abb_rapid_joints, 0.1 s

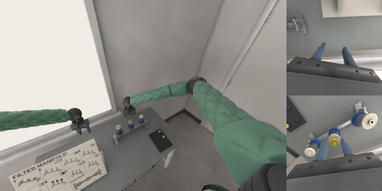R joints 83 30 -109 97 79 -69 70, 757 -65 1007, 0 -1 -100, 0 100 -1, 42. L joints 95 51 -125 106 -98 58 -123, 713 310 1012, 0 0 -100, 0 100 0, 54. Torso joints 935. Base. Camera 153 -21 1709, 78 -22 -59, -27 -96 0
T_ROB_R: MoveAbsJ [82.8,30.5,-109.0,97.4,79.4,-68.5,70.1], vmax, fine, tool0;
T_ROB_R: g_MoveTo 42.2;
T_ROB_L: MoveAbsJ [94.6,50.8,-125.4,106.5,-97.5,58.3,-122.9], vmax, fine, tool0;
T_ROB_L: g_MoveTo 54.0;
Set_torso [934.6];
Set_base [0.0,0.0,0.0];

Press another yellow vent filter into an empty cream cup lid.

T_ROB_R: MoveAbsJ [83.8,32.2,-108.2,99.4,80.0,-69.4,69.9], vmax, fine, tool0;
T_ROB_R: g_MoveTo 45.2;
